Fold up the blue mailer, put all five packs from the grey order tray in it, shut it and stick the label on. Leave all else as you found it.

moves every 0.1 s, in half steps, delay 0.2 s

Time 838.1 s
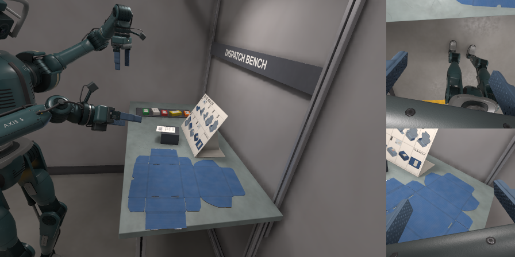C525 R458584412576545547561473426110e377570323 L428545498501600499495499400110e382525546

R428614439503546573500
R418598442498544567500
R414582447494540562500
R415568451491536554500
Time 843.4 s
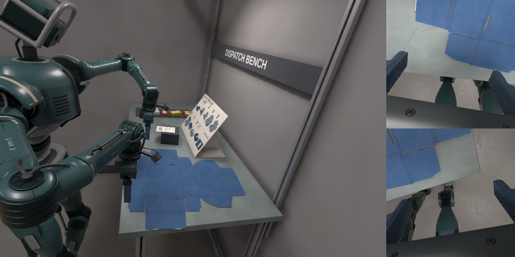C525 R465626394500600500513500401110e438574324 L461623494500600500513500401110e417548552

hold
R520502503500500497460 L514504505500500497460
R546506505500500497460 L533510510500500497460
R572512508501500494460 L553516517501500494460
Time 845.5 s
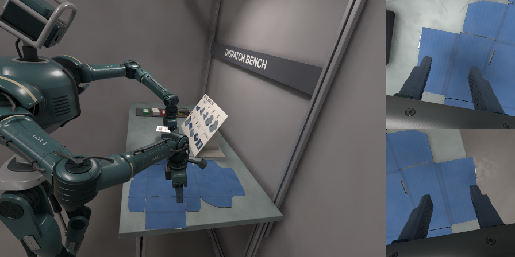C525 R511634398515599502513500401051e451577343 L496635506515599502513500401050e428556543

R566556495500500493500 L563554533504500492500
R556560498500500493500 L555560529502500493500
R537556499 L537558519501500494500e520538470
R517548499499500496500 L517550509502500496500e511526479
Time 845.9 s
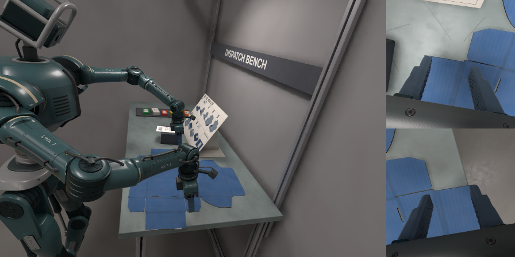C525 R523644397519598502513499401051e454582352 L507644512519598504514501401050e433565536

R506532501 L504532502
R500516500 L500514500
hold
R500500500
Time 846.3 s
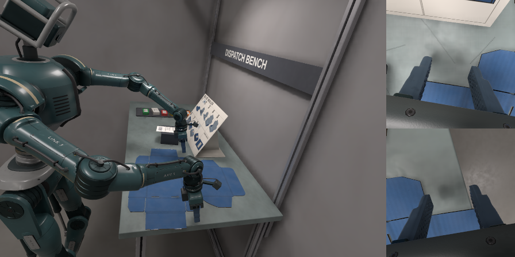C525 R527653397521598501513498401051e454585355 L511653514520598505514502401050e435569533

hold
R500506500 L500508500
R500516503 L502520499
R500526503 L502528496500502500500
R500528500 L500528497
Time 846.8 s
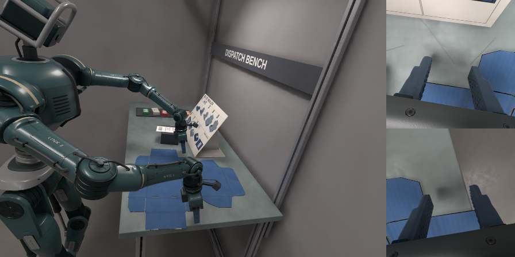C525 R527655397521598501513498401051e454586355 L511655514521598505514502401050e435571533

R499522498 L498522501
hold
R500508500
L500510500
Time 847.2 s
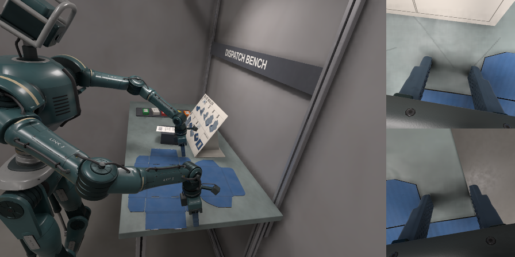C525 R527658397522598502513499401050e454588357 L511658514521598504513501401050e435573532

hold
R500506503 L500508497
R498506511 L501506492
R498504517 L502504486
R497502520 L503502480
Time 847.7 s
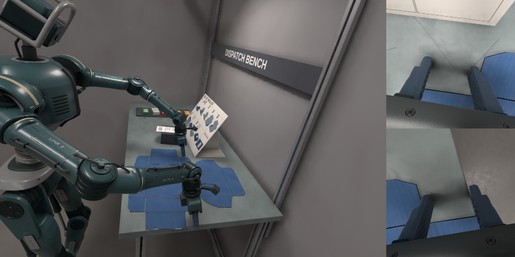C525 R527658398521598501513498401050e454588357 L511658513521598504513502401050e435573531

R499498516 L504498482
R498492511 L503492488
R500480513 L502480486
R499470516 L502470483
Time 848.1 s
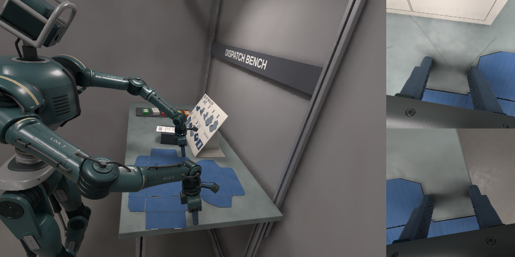C525 R526658399521598500513497401049e454588358 L512658512520598506513503401049e436573531

R497462520 L503464478
R496460528 L504460472e504472499
R495460536e509478506 L505460464
R495466546 L508466454
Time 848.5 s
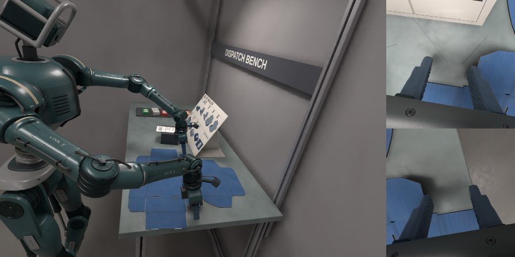C525 R526649401521598500513497401049e455585357 L512649510521598506513503401049e436568531

R493476560 L508478441
R490490576 L510492424
R488510587 L513512412
R492516579 L514516422
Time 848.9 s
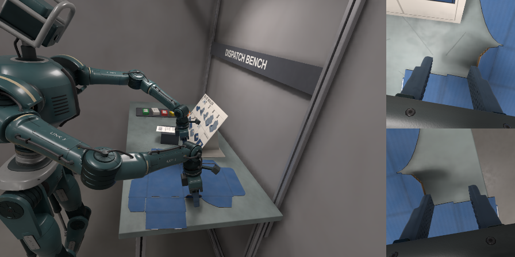C525 R524645414521598501513498401050e457582362 L513645497521598505513502401050e438565527

R490520573499500498500 L508518428502500499500
R490530560493500498500 L507530440506500501500e520518437
R494538545493500498500 L508540454506500501500
R496542531494500499500 L505542471506500501500
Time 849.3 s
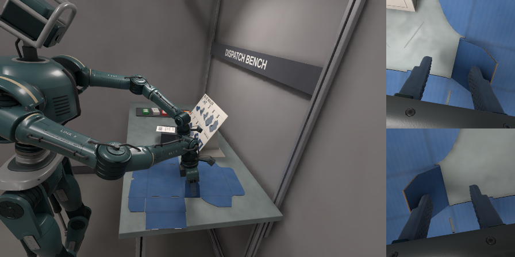C525 R522650428521598498513495401050e459584375 L515650483520598507513505401050e443569515

R498536517 L502536483
R499524508 L501524492
R501506502 L500508497
R500496500503500500500 L499496498497500500500
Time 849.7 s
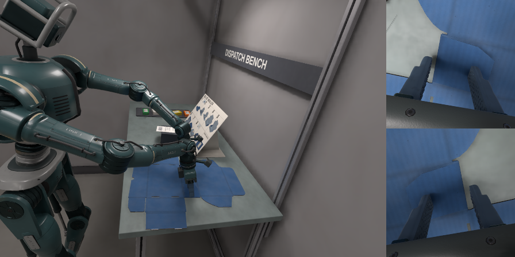C525 R522656431522598496513493401050e458587382 L516656480520598509513507401050e444573508

R500478497 L498478501
R500456497503500500500e507476477 L500456503497500500500
R500434493504500499500e513466470 L499436508497500500500
R500422490504500502500 L499422508494500499500
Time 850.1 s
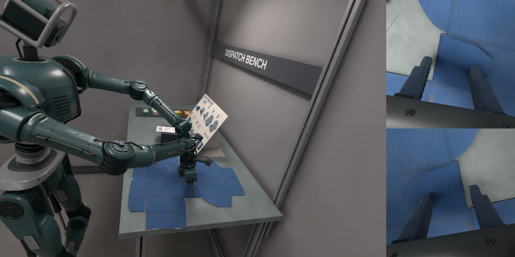C525 R522649431521598499513496401051e458585379 L516649480520598507513504401050e444570511

R485430484502500503500 L481428512496500501500e490446543
R455454471502500506500 L449452516496500505500
R433480461502500509500 L423480521499500508500
R422500456500500510500 L413500521498500511500
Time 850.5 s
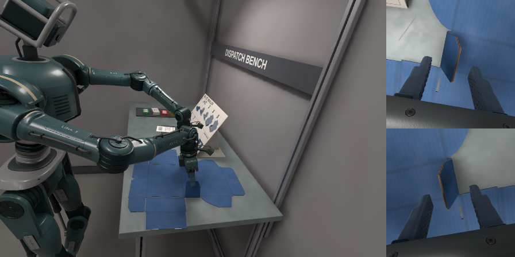C525 R518637427520598501513498401051e459579369 L511637483519598504513502401050e441560521

R419510456498500511500 L410508521498500511500e470482556
R417514453498502511500e479508433 L407510520498498511500
R415512454498502511500 L406510519498498511500
R416510456498500511500 L407510520498500511500
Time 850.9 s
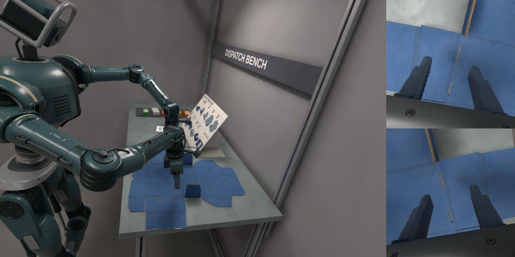C525 R498638417512599500513499401051e455581353 L489638487511599503513502401050e435556534

R416512456498500511500 L409512522498500511500
R417514453498500511500 L410514523498500511500
R424520450498500511500 L413520528498500511500e461502542
R436530443497500510500 L422528536499500508500e459504541
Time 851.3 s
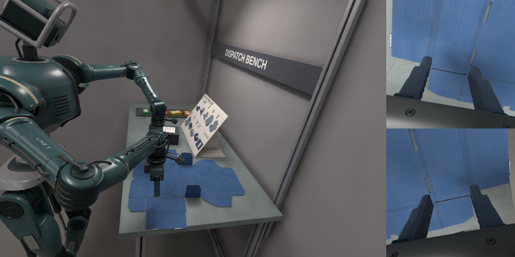C525 R480640407505600499513499401051e448582340 L469641492504600502513502401050e426555544

R454542439499500508500 L439540546499500506500e459512539
R477550440 L462550552
R492548446 L479548549500500503500
R500538460 L489538538
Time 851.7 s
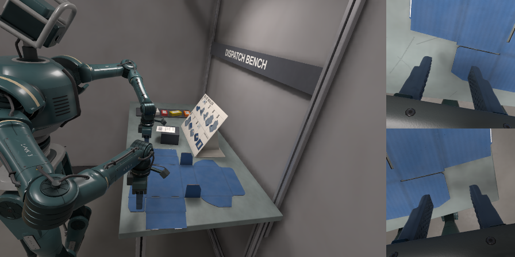C525 R472649394501600499513499401051e440584329 L458650503501600502513502401050e418558553

R503524475 L495524524
R502510489e498494497 L498510511
R500502497
hold
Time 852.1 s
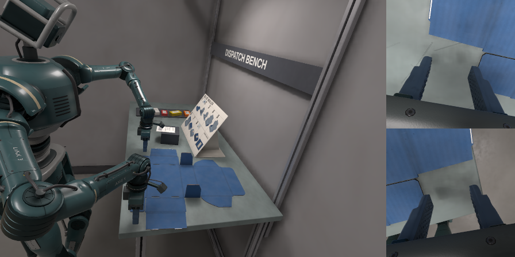C525 R473654390501600499513498401051e437584326 L457654507500600502513502401050e415560555

hold
R501512502 L500512500
R500524503 L499524498
R500528503 L499528498
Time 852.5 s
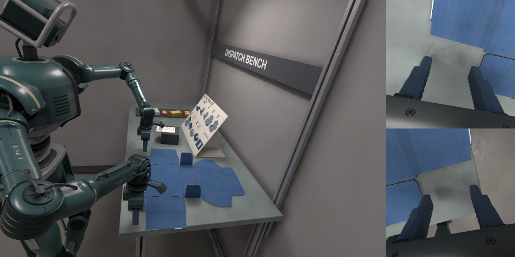C525 R473655390501600499513499401051e437584326 L457655507500600502513502401050e415561555

R501522504 L500522497
R499514508 L501514492e502518499
R498504511 L502504486e500516500
R498502517 L504502485e503510498
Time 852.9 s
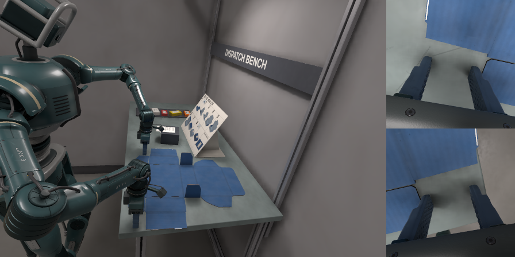C525 R473659391501600498513498401049e437586328 L457659506500600502513502401049e417564554

R499500516 L505498486
R498494511 L503492490
R500486513 L503486490
R498476514 L503476488497500500500
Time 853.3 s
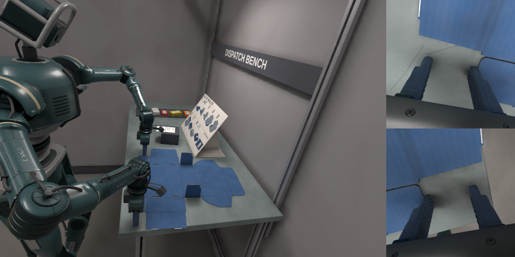C525 R472659392501600497513497401049e438587329 L457659505500600503513503401049e417565553

R498468517 L502466483
R497462522 L503460478
R497458530 L504458472
R496462541 L505462461
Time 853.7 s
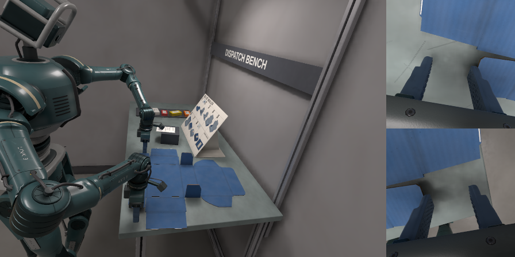C525 R472651394501600497513497401049e439585329 L457651503500600503514503401048e417562554

R494470552 L508470448
R491484567e531500541 L510484434
R489500581 L512500420
R492512579 L514514422
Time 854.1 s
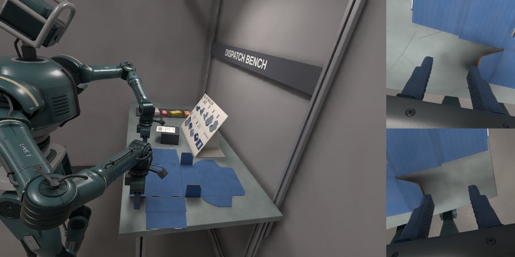C525 R471645402500600498513498401050e444583334 L458645494500600502514502401050e421560550

R490514576 L512514426e550508444
R490526566496500498500 L508524434504500499500
R493536553493500498500 L509534446507500500500
R495540536493500498500 L507542462506500501500
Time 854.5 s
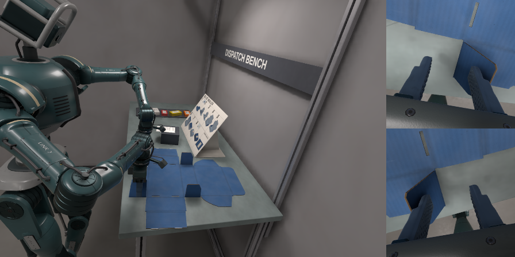C525 R468650420500600496513496401050e450588348 L461650477500600504514504401050e432562538

R497540522496498498500 L503540480503500500500
R497530510 L500530490503500500500
R500516503500500500500 L499516496
R500502500501500502500 L502502499497500500500
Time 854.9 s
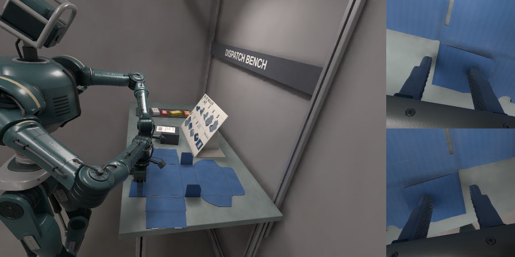C525 R468656424501600493514493401050e452592355 L462656473499600507514507401049e436567531

R500486500504500502500 L500488500494502499500
R500458497506500501500 L500458503494502499500
R501430492507500500500 L499428506493500498500e485456529
R502418486506500501500 L498416511494498499500
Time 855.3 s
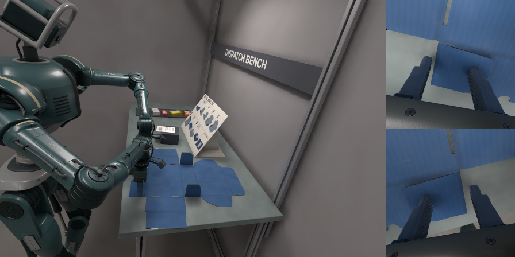C525 R468650424501600497514496401051e451591353 L462650473500600504513504401050e435565533

R502422486e505460481 L498424517
R503452490e506470491 L498454511
R502484496 L498484504
hold
